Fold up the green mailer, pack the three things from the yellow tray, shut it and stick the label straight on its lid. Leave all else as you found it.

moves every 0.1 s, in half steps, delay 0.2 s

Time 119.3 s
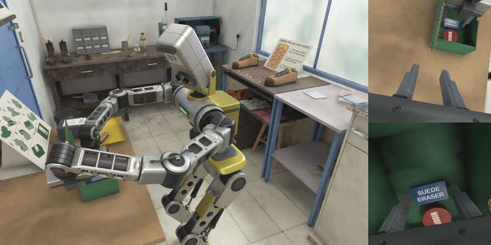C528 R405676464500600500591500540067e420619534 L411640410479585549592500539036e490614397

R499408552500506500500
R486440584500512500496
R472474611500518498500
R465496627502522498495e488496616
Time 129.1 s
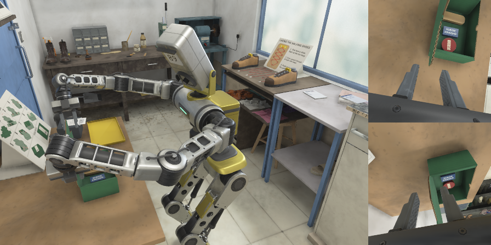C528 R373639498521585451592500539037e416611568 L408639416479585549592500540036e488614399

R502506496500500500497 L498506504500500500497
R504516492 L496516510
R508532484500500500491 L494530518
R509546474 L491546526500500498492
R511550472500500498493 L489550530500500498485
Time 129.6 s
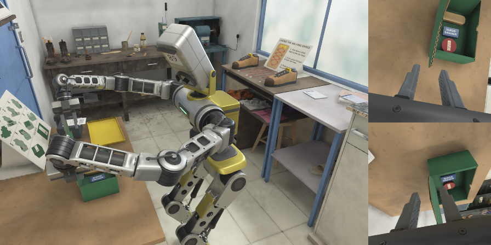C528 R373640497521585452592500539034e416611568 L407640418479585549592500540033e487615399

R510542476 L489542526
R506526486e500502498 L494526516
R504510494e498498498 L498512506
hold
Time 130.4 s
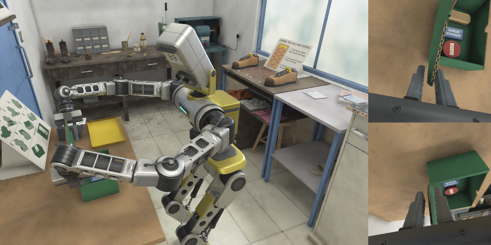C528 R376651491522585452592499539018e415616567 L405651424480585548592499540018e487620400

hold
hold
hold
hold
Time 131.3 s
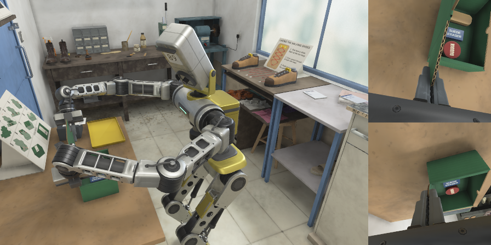C528 R376651491519585451593500536002e416616568 L405651424477585547590500544002e488620399

R526500503500556502500 L520500518500444502500
R528500501500560500500 L520500520500440502500
R528500497500560500500 L516500522500438500500
R526500495500560500500 L514500524502438500500
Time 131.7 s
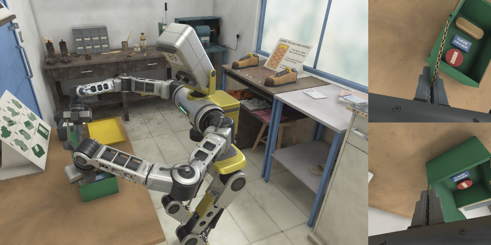C528 R381651492499584446600501500002e418616581 L409651427460585535568501573002e498621392

R526502491500562500500 L513500526502440500500
R526502489498562500500e502472496 L509500526500440502500
R524502486498562500500 L505500526500440502500
R522502484498560500500 L503502528502438502500
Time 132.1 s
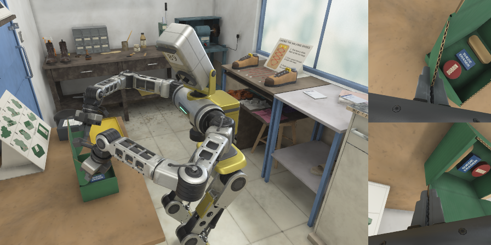C528 R386651491475584451590502456002e420613587 L412651432448584515529502596002e503620390

R520502482498560500500 L501502526502438502500e455482525
R518502480498560500500 L499502528502440502500
R516502480496558502500 L497502526500444506500
R514506482492552508500 L496506522498450512500
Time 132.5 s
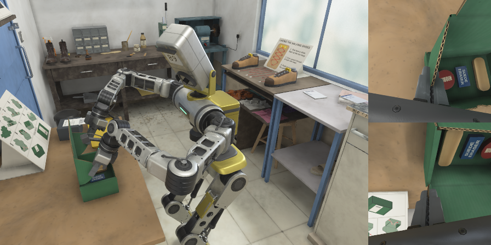C528 R391651488455583466562501421002e419607580 L413651437445583490484501599002e496617393

R516516494486532524500 L504516516493468526500
R516526504483510540500 L512526510483488540500
R514530508481498548500 L516530506477502548500
R510530508483494546500 L514528502477506544500
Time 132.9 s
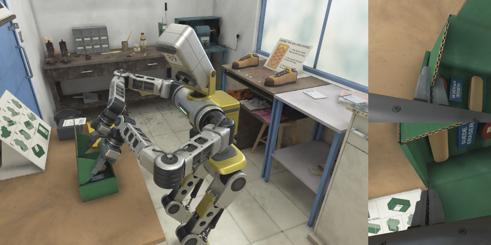C528 R394653485436573475536499407002e417606569 L413653441439573470456499590002e487617399

R508524506487494536500e498528498 L510524502483506534500
R506516504492496524514e498518496 L506516502488504522500e504514498
R502508502496498512512 L504508500494502510500
hold
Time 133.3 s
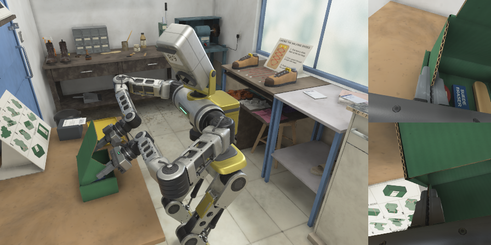C528 R396659487419547465540499408002e416614571 L416659442419547464459500591002e490624397

L500502500
hold
hold
R514492506
R528486513502500498506
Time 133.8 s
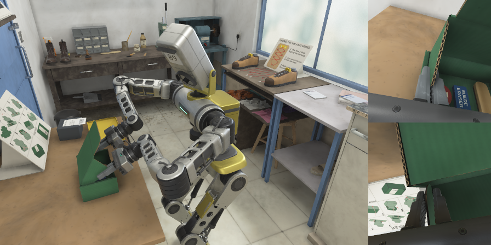C528 R397659487418543464540500408014e416615571 L416659442418544464460500592002e490625397

R541486529504502494500
R543494545506502486508
R529518563509504474500
R512536574515504464506e522490576
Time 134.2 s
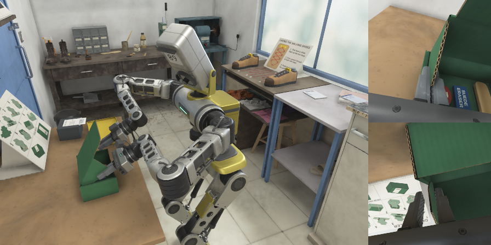C528 R403657491419547465540500408027e416614572 L416659442418544464460500592002e490625397

R497528564523492468500e528480581
R489504542526478475503e531470569
R480472516528462485500e529468555
R474450499530450493504e527460537
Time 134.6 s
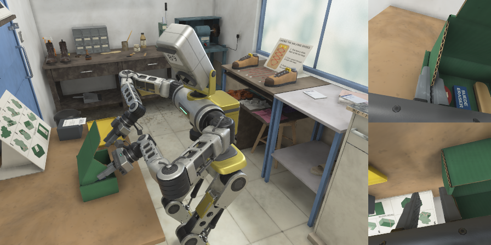C528 R405661506434569470545505411036e422610590 L416659442418544464460500592002e490625397

R472440491532444497500e520460524
R472438491532444499504
R472438491530442499500
R472440491532442497504
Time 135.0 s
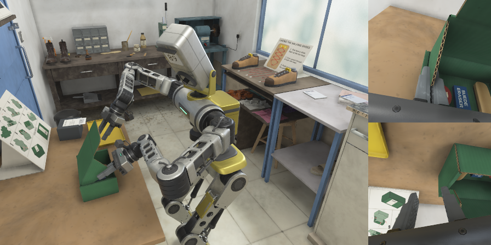C528 R400651505448578465572518433044e426604595 L416659442418544464460500592002e490625397

R474440493532442497500
R476442488532444497504
R480448476532446495500
R485454460536450493504
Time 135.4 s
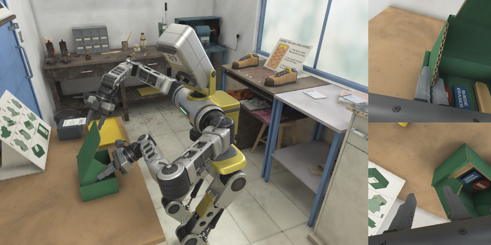C528 R394638503464586465592528473052e427598594 L416659442418544464460500592002e490625397

R491460448538454493500
R495462440538456491503
R497464436536460491500
R501468430532464491500
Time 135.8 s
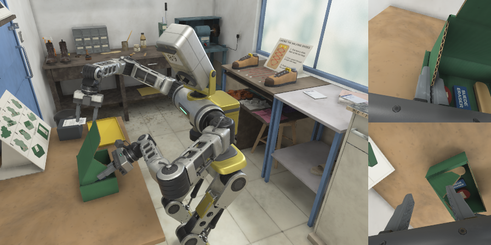C528 R391629494479596479596524515059e423591577 L416659442418544464460500592002e490625397

R516480420520476496500
R532492407508490500500
R540500401
R540502401
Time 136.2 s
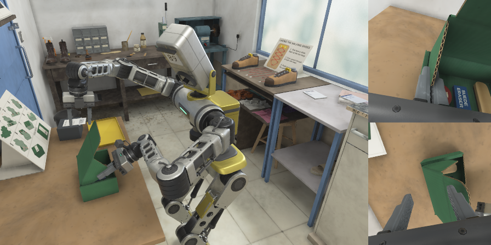C528 R394623478488599494591514539059e424586550 L416659442418544464460500592002e490625397

R534504415500500500500
R529504435
R529512471502500496500
R534524501504500490500e496500504
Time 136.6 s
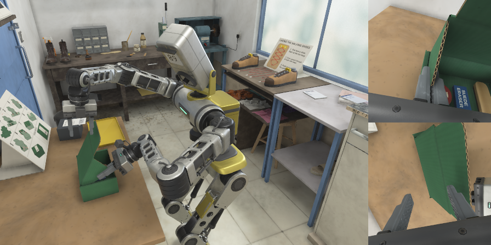C528 R402623459488599495591513540059e430586530 L416659442418544464460500592002e490625397

R536538515508500480500
R534546515511500472500
R534554513511500472500
R528556511508500482500
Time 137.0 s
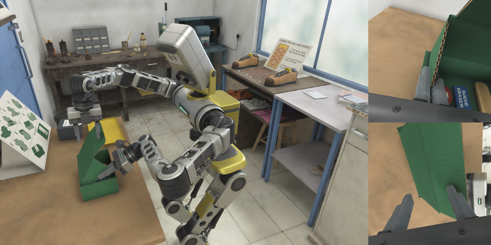C528 R409629459498600499592502540058e431588527 L416659443417543464460500592002e490625397

R510556506500500502500
R490554496492500520480
R474548491487500530500
R468538487485500534472
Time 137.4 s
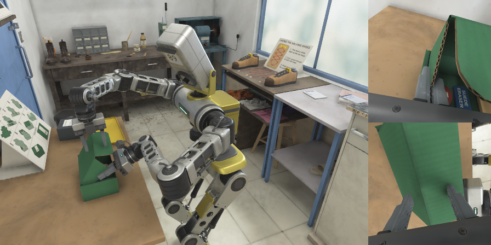C528 R412639460504600502592496539058e428593528 L416660443417543465461500592002e491625397

R474530491487500532500
R482524494489500526497
R488516496494500516500
R494510498498500506500
